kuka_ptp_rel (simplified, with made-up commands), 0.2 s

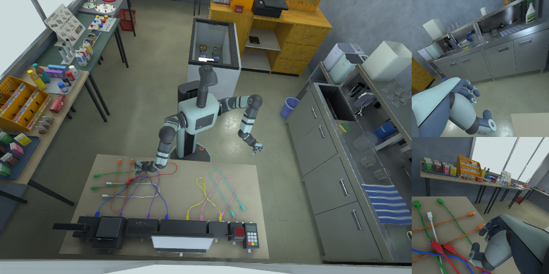R joints 140 20 -34 125 37 -22 137, 190 -536 108, 2 -47 -88, -100 -5 0, 9, tips 14 24 90, 14 55 91, 5 37 62, -8 34 56. L joints 142 8 19 129 58 4 100, 457 311 133, 42 -1 -91, 0 -100 1, 22, tips 14 -15 91, 13 -63 92, 6 -36 63, -8 -34 55. Torso joints 689. Base. Camera 794 -497 1336, -43 35 -83, 48 87 12

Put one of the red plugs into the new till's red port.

R: PTP_REL {A1 0.55, A2 -0.71, A3 0.38, A4 1.04, A5 0.22, A6 -0.01, A7 0.75}
R: GRIP(9.6)
L: PTP_REL {A1 0.02, A2 0.86, A3 -0.70, A4 0.13, A5 -0.37, A6 0.79, A7 -0.62}
L: GRIP(21.8)
SET_base({forward 0.1, left -1.6, turn_left -0.14})
